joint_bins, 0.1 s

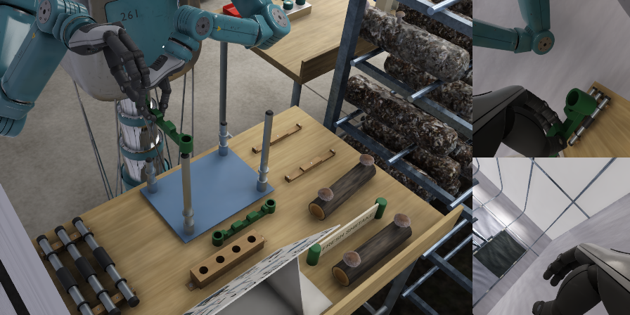R joints 40 36 -14 133 8 -72 34, 535 -255 591, 82 0 -57, 57 0 82, 35, tips 15 22 124, 24 72 125, 6 73 126. L joints 52 12 -67 117 46 -69 -6, 331 -115 330, 25 -16 -95, 2 99 -16, 10, tips 17 -32 124, 24 -57 126, 6 -57 124. Torso joints 457. Base. Camera 1116 -538 1066, -54 46 -70, 62 78 3

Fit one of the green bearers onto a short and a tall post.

128 128 128 128 128 128 128 95 128 128 128 128 128 128 128 128 128 128 128 126 127 126 128 127 0 128 128 128 128 128 128 128 128 128 128 128 128 128
